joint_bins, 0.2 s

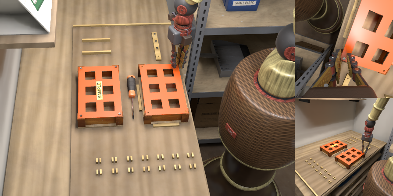R joints 53 -2 41 115 0 26 -142, 261 -308 89, 0 0 -100, 100 -2 0, 15. Torso joints 299. Base. Camera 978 623 1208, -35 -55 -75, -87 48 5

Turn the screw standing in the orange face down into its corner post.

129 128 128 128 127 128 61 29 128 128 128 128
